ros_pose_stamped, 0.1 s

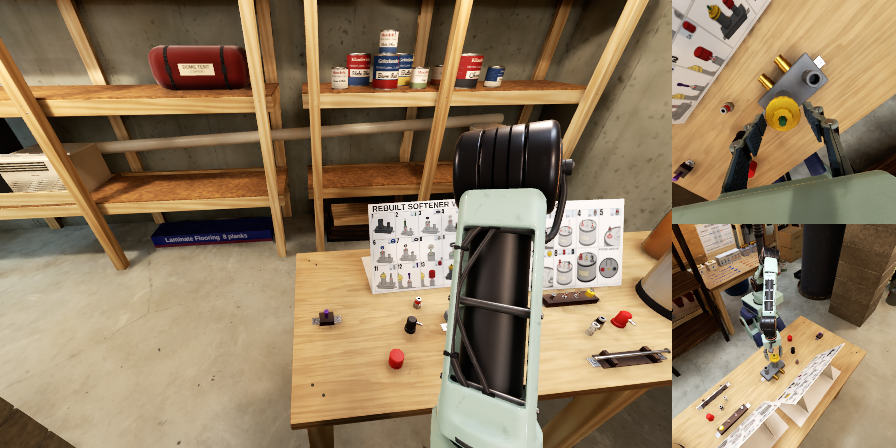R 467 -295 132, 0 0 -100, -48 -88 0, 67. Base. Camera 8 128 697, 83 -7 -56, -8 -100 0
pose: {position: {x: 0.4669, y: -0.2954, z: 0.1320}, orientation: {x: 0.969, y: -0.246, z: 0.000, w: 0.000}}
gripper: {position: 0.0666}
base: {forward: 0.0000, left: 0.0000, turn_left: 0.000}

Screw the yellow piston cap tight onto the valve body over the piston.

pose: {position: {x: 0.4669, y: -0.2962, z: 0.1321}, orientation: {x: 0.999, y: -0.034, z: 0.000, w: 0.001}}
base: {forward: -0.0002, left: 0.0001, turn_left: 0.000}
